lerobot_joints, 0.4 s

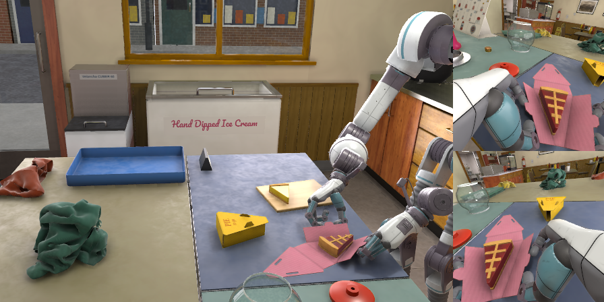R joints 34 16 -42 96 2 -54 82, 714 69 16, 23 57 -79, 94 -35 1, 21, tips 24 29 133, 25 87 135, 9 54 93. L joints 29 43 -36 102 18 -43 85, 705 206 17, 28 -55 -79, -90 -44 -1, 20, tips 24 -30 133, 26 -87 136, 9 -54 93. Torso joints 540. Base. Camera 1598 901 722, -48 -80 -36, -86 50 3
{"right_j1.pos": 34.0, "right_j2.pos": 16.1, "right_j3.pos": -42.0, "right_j4.pos": 96.3, "right_j5.pos": 2.3, "right_j6.pos": -54.4, "right_j7.pos": 82.3, "right_grip.pos": 18, "right_thumb_x.pos": 23.8, "right_thumb_y.pos": 29.2, "right_thumb_z.pos": 133.5, "right_index_x.pos": 25.3, "right_index_y.pos": 87.0, "right_index_z.pos": 135.4, "right_middle_x.pos": 8.6, "right_middle_y.pos": 54.4, "right_middle_z.pos": 92.8, "left_j1.pos": 28.9, "left_j2.pos": 42.7, "left_j3.pos": -35.9, "left_j4.pos": 102.2, "left_j5.pos": 18.5, "left_j6.pos": -42.6, "left_j7.pos": 84.7, "left_grip.pos": 17, "left_thumb_x.pos": 23.9, "left_thumb_y.pos": -29.8, "left_thumb_z.pos": 133.1, "left_index_x.pos": 25.6, "left_index_y.pos": -86.6, "left_index_z.pos": 135.6, "left_middle_x.pos": 8.6, "left_middle_y.pos": -54.1, "left_middle_z.pos": 92.8, "t1.pos": 540.1, "forward.pos": 0.0, "left.pos": 0.0, "turn_left.pos": 0.0}

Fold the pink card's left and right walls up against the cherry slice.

{"right_j1.pos": 34.3, "right_j2.pos": 15.6, "right_j3.pos": -42.0, "right_j4.pos": 96.5, "right_j5.pos": 2.1, "right_j6.pos": -55.2, "right_j7.pos": 82.3, "right_grip.pos": 18, "right_thumb_x.pos": 24.1, "right_thumb_y.pos": 28.9, "right_thumb_z.pos": 133.6, "right_index_x.pos": 25.3, "right_index_y.pos": 86.5, "right_index_z.pos": 135.7, "right_middle_x.pos": 8.4, "right_middle_y.pos": 54.5, "right_middle_z.pos": 93.0, "left_j1.pos": 29.3, "left_j2.pos": 42.4, "left_j3.pos": -35.8, "left_j4.pos": 102.7, "left_j5.pos": 18.4, "left_j6.pos": -43.6, "left_j7.pos": 84.7, "left_grip.pos": 17, "left_thumb_x.pos": 24.0, "left_thumb_y.pos": -29.3, "left_thumb_z.pos": 133.0, "left_index_x.pos": 25.6, "left_index_y.pos": -86.6, "left_index_z.pos": 135.5, "left_middle_x.pos": 8.6, "left_middle_y.pos": -54.2, "left_middle_z.pos": 92.2, "t1.pos": 540.1, "forward.pos": -0.1, "left.pos": 0.0, "turn_left.pos": 0.0}
